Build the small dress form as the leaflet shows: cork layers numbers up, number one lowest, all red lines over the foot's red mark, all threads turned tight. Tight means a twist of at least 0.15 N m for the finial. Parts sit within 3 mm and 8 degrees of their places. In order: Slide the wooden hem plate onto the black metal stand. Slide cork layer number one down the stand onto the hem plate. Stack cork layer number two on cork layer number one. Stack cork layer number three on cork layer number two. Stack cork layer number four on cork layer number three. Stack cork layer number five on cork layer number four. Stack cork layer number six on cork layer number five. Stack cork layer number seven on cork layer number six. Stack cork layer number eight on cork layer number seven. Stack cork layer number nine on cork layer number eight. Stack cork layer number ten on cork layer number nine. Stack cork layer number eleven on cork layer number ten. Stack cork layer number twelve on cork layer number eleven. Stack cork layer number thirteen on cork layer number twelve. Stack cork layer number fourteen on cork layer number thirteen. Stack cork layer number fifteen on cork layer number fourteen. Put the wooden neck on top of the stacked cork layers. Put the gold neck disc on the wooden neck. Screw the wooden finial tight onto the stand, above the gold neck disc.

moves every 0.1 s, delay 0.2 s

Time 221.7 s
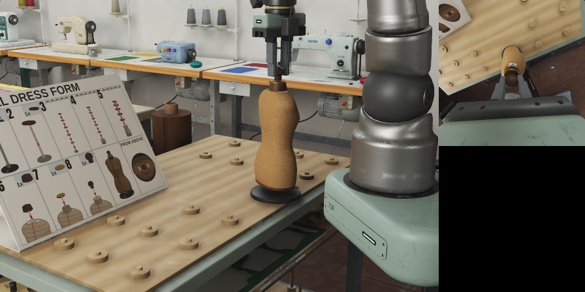C516 R531553566500600500582500558025e561456490

hold
hold
R500500500500498500500
R500500500500480500500
R500500500500456500500
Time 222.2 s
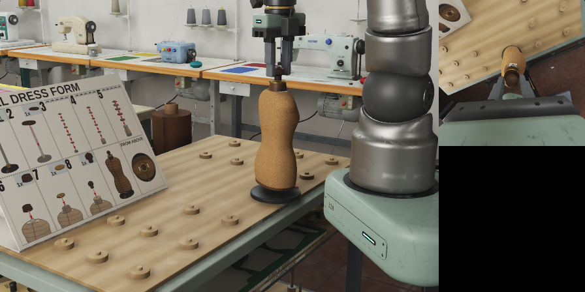C516 R531553566500600500581500558033e561456490

R500500501500444500500e508499504
R500500501500442500500
R500500500500441500500
R500500500500441501500
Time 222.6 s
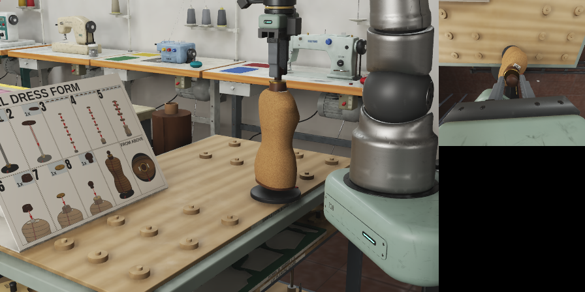C516 R531553566500600500539500592033e564455492

R500501500500441501500
R500500500500441500500
R500500500500441500500
R500500500500441500500e500500500
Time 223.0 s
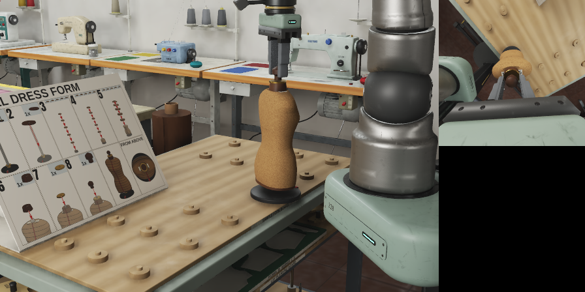C516 R531553566500600500452500588033e567455493

R500500500500442500500
R500500500500442500500
R500500500500441500500
R500500500500441500500
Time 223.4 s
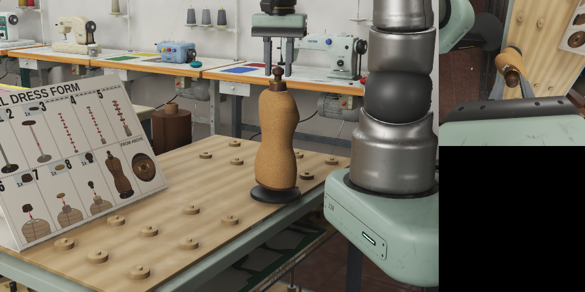C516 R531553566500600500402500518033e568455494

R500500499500441500500
R501500500500441500500
R500500500501441500500
R500500500501442500500
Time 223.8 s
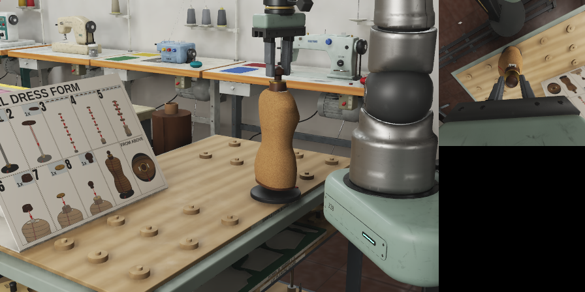C516 R531553566500600500425499434033e569455495

R500500500500442500500e499500500
R500500500500441500500
R500500500500441500500
R500500500500441500500
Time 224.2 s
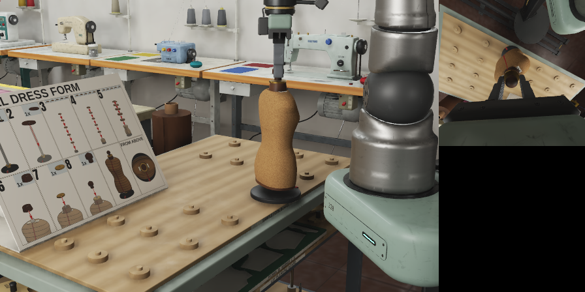C516 R531553566500600500504500400033e570455495

R500500501500441500500
R500500500501441500500
R500500499501441500500
R500500500500443500500
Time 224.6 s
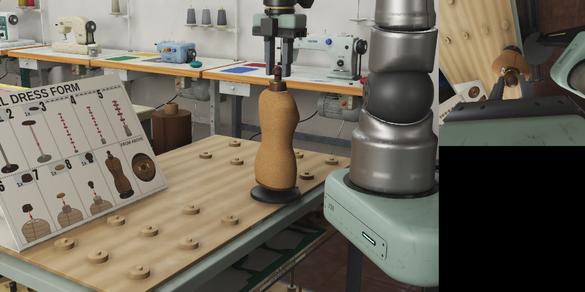C516 R531553566500600500581500441033e571455496

R500500501500462500500
R500500500500485500488
hold
hold
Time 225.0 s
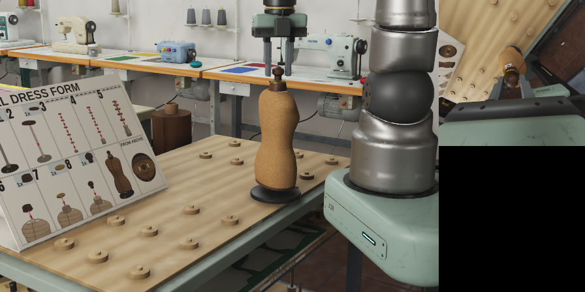C516 R531553566500600500599500514033e571455496

R500500500
R500500500500502500500
R500500500500520500495e496500498
R500500500500544500500
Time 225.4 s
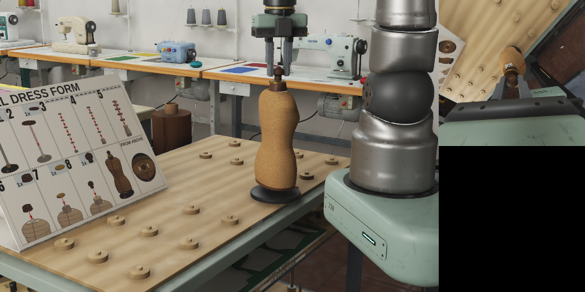C516 R531553566500600500599500517025e571455496

R500500500500556500500
R500500500500558500500
R500500500500559500500
R500500500500559500500
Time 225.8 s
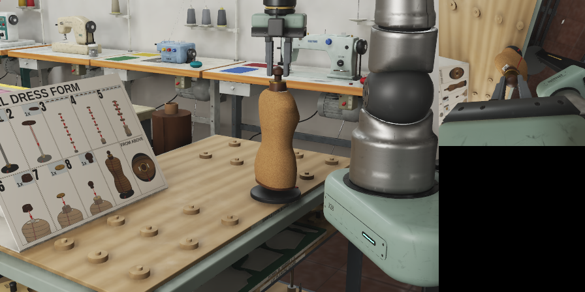C516 R531553566500600500593500463025e570454495

R500500500500559500500
R501500500500559500500
R501500500500559500500e496500498
R501500500500559500500
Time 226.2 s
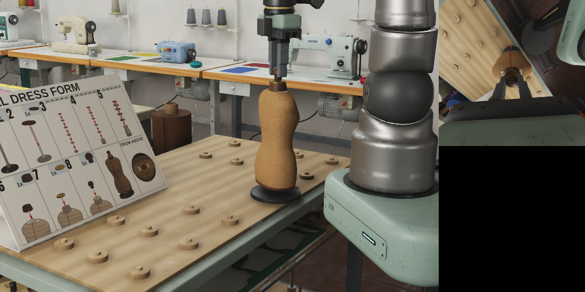C516 R531553566500600500529500404025e570454495

R500500500500559500500
R500500499500558500500
R500500499500559500500
R500500499500559500500e496501498
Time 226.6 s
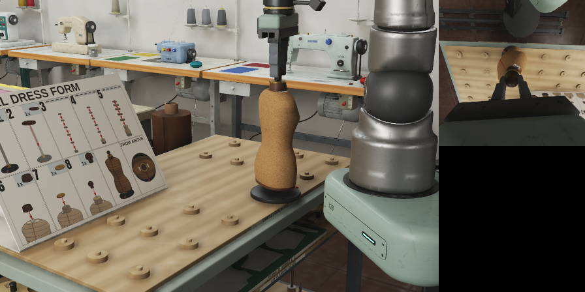C516 R531554566500600500443500418025e569454495

R500500500499559500500
R500500499500559500500
R500500499500559500500
R500500499500559500500e495500497
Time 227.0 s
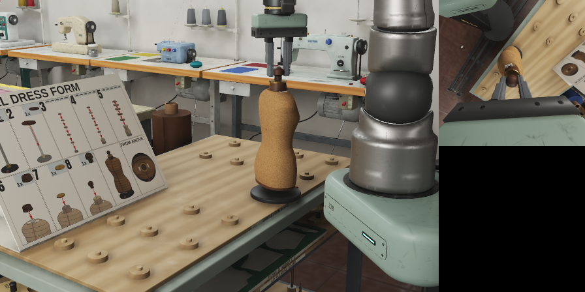C516 R531554566500600500400500493025e568455494

R500500500500558501500
R500500499500559501500
R500500499500559500500
R499500500500559500500e495501498
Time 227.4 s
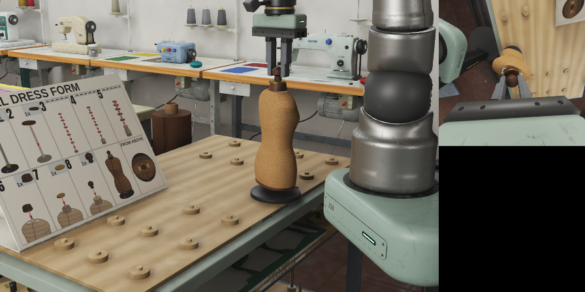C516 R531554566500600500432500573025e567455493

R499500500500559500500
R500500500500559500500
R500500500500559500500e490501495
R500500500500557500500
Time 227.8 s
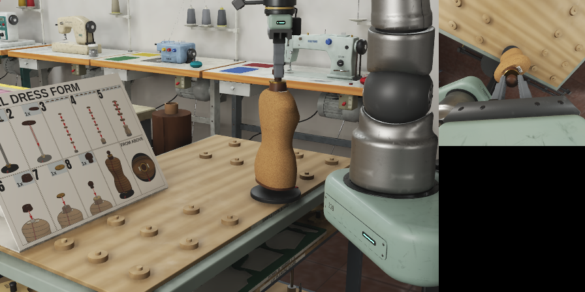C516 R531554566500600500515500599025e565455493

R500500500500539500500
R500500500500515500500
hold
hold
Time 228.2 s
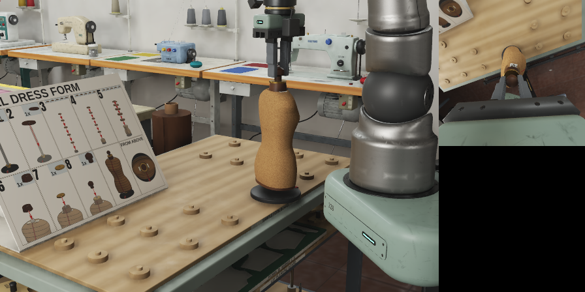C516 R531554566500600500580500560025e562455491

R500500500500500500510
R500500500500500500508
hold
hold
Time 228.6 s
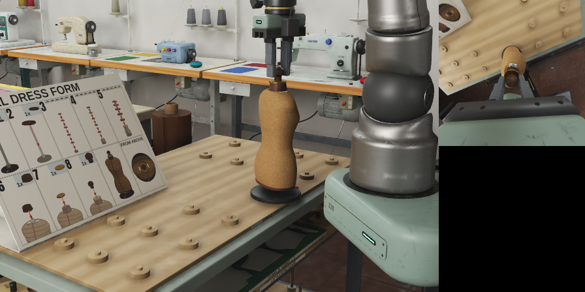C516 R531554566500600500581500558035e562455491

R500500500500491500500
R500500500500469500500
R500500500500452500500
R500500500500446500500
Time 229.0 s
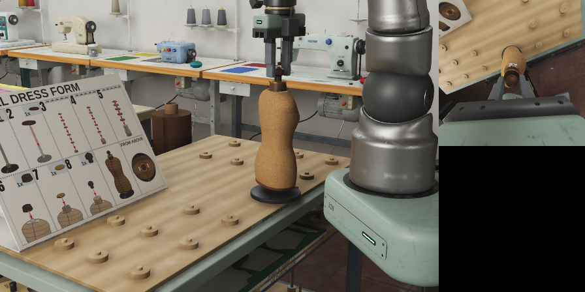C516 R531554566500600500578500563033e562455491

R500500500500444500500e504500501
R500500500500444500500
R500500500500444500500
R500500500500444500500
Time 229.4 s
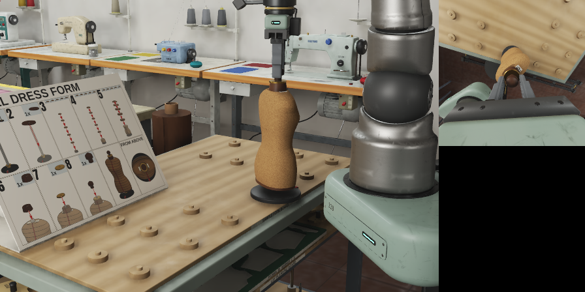C516 R531554566500600500511500599033e565455493

R500500500500444500500
R500500500500444500500
R500500500500444500500
R500500500500445500500e500500501
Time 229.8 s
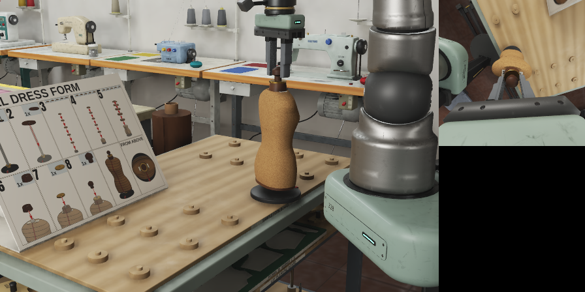C516 R531554566500600500432500573033e568455494

R500500500500445500500
R500500500500444500500
R500500500500444500500
R500500500500444500500
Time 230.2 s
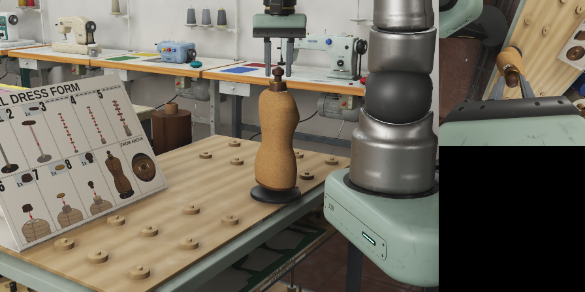C516 R531554566500600500400500498033e568455494

R500500500500444499500
R500500500500444499500
R500500500500444500500e499500500
R500500500500444500500
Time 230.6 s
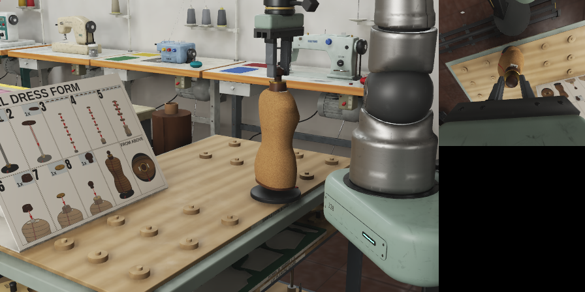C516 R531554566500600500436500423033e570455495

R500500500500444500500
R500500500500444500500
R500500500500445500500
R500500499500444500500
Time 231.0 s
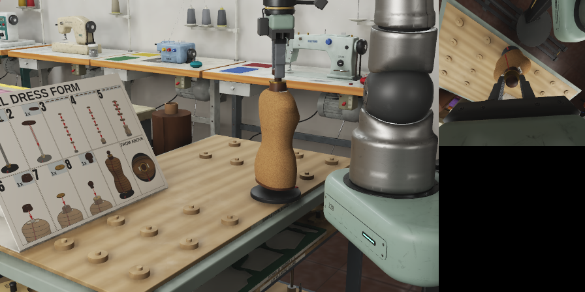C516 R531554566500600500516500401033e570455495

R500500500500444500500
R500500500500444500500
R500500500500453500500
R500500500500475500500
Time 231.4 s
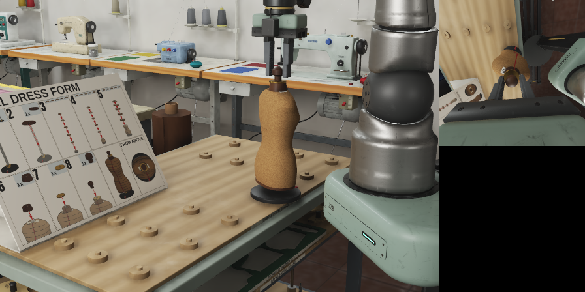C516 R531554566500600500585500447033e571454496

R500500500500493500467
hold
hold
hold
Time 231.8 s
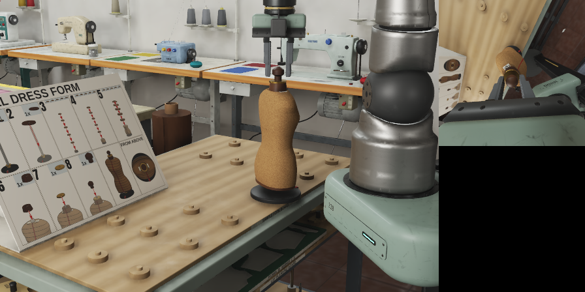C516 R531554566500600500599500488025e571454496

R500500500500510500500e497500497
R500500500500532500500
R500501500500551500500
R500501500500557500500
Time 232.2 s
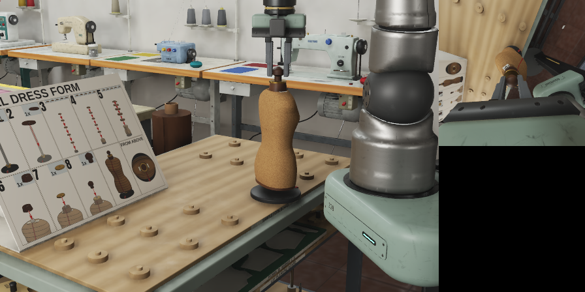C516 R531554566500600500597500476024e571455496

R500502500500558500500
R500502500500559500500
R500503500500559500500
R501503500500558500500e496500499
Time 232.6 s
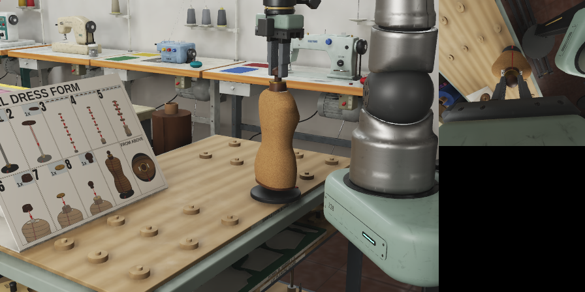C516 R531554566500600500544500410024e570455496

R501503500500558500500
R501504500500559500500
R501504499500559500500
R500504499500559500500
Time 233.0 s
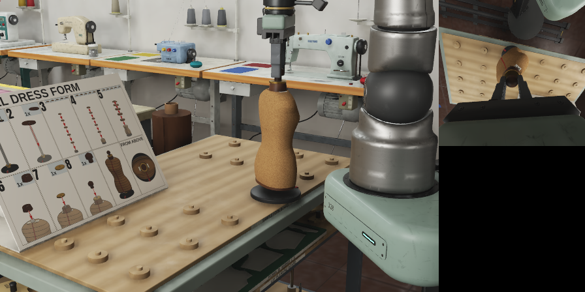C516 R531554566500600500458500409024e569454495

R500504499499558500500
R500504499499558500500
R500504499499559500500e496501500
R500504499499559500500
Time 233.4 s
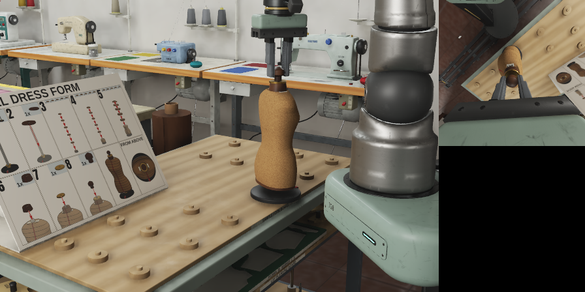C516 R531554567500600500403500475024e569454495

R500504499500559500500
R500504499500558500500
R500504499499558500500
R500504499499559500500e496500500
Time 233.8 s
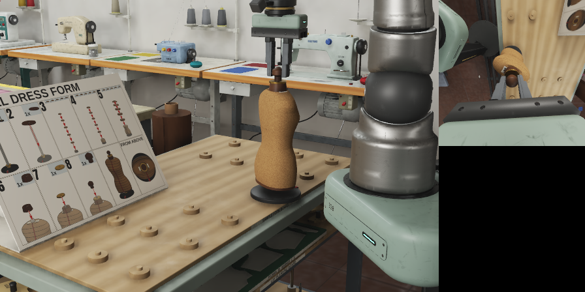C516 R531554566500600501420500560024e568455494

R500504499500557500500
R500504499500551500500
R500504499500544500500
R500504500500538500500
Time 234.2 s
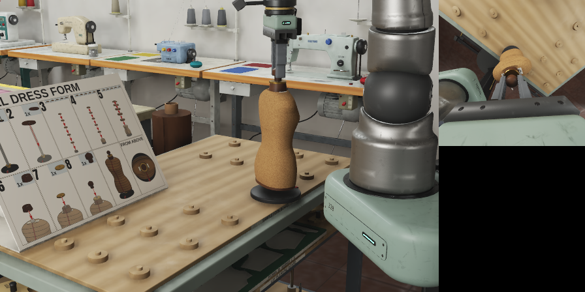C516 R531554566500600500493500600024e566455493

R500504500500533500500
R500503500500528500500e496500500
R500503500500523500500
R500503500500517500500
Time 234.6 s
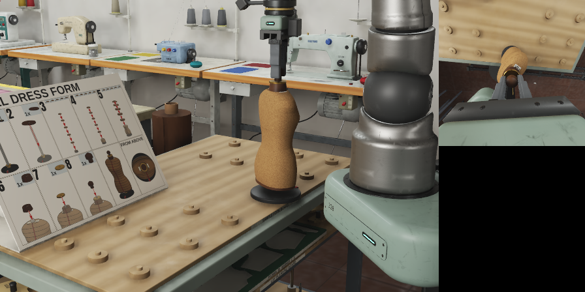C516 R531554566500600500546500589025e566455493

R500503500500511500500
R500503500500506500500
hold
hold
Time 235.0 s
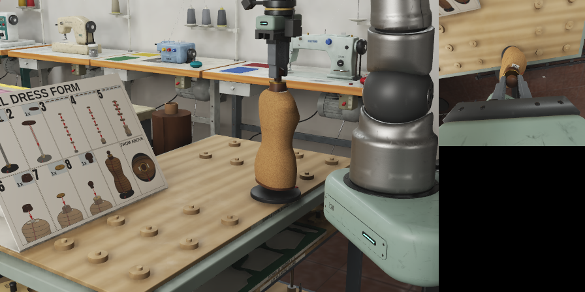C516 R531554566500600500564500577024e565455493

R500503500500508500500
R500503500500515500500
R500502500500511500500
hold
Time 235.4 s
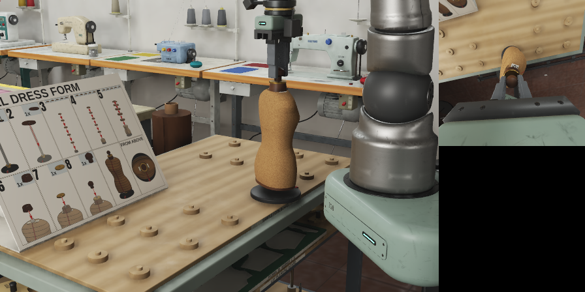C516 R531554566500600500570499571024e564455493

hold
R500500500
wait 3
R500500500500500500514
hold
hold
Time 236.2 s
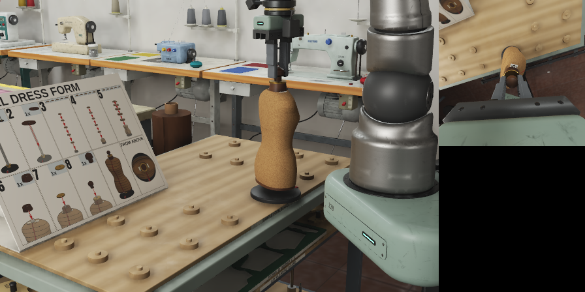C516 R531554566500600500574499567024e564455492

hold
R500500500500500500504
R500496500
R500490499499501500506
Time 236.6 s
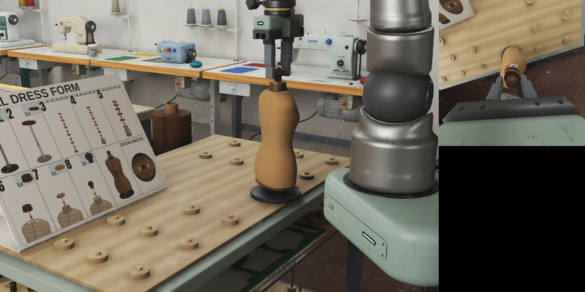C516 R531554566500600501574499567038e564455492

R500478499
R500466500500500500506
R500462500
R500465500500500500506
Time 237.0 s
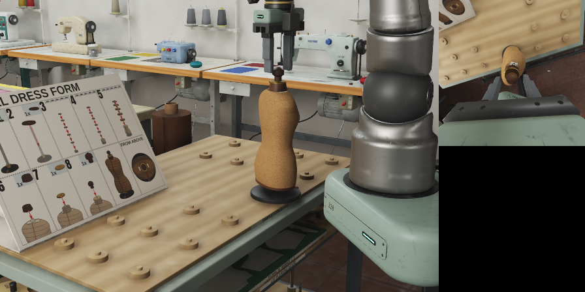C516 R531549566500600500575500566048e563455489

R500474500
R500484500e496502495
R500492500e496501498
hold
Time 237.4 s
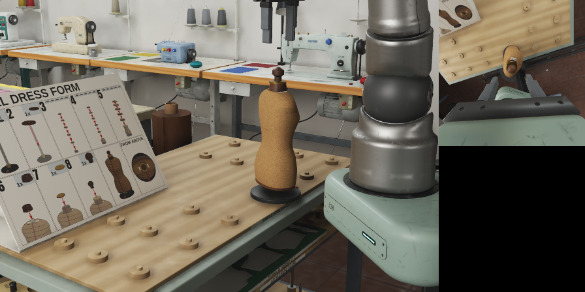C516 R531534566500600500575500566060e561456483

hold
hold
hold
hold
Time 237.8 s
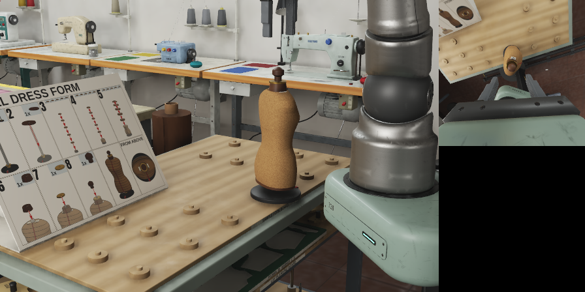C516 R531532566500600500575500566060e560457482

hold
hold
hold
hold
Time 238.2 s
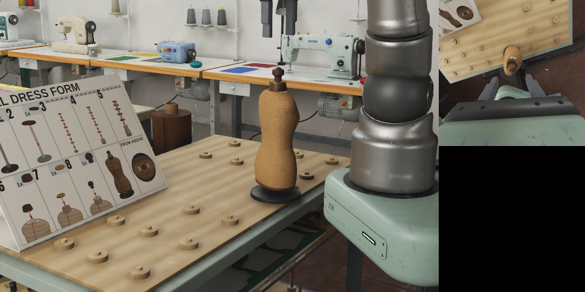C516 R531532566500600500575500566060e560457482

hold
hold
hold
hold
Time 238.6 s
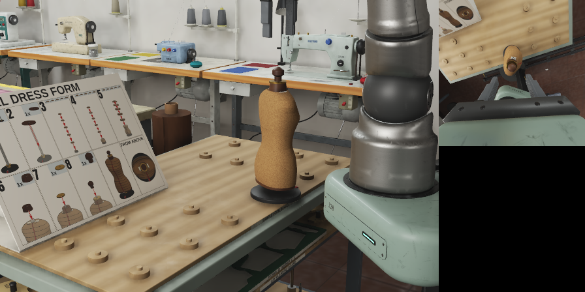C516 R531532566500600500575500566060e560457482

done
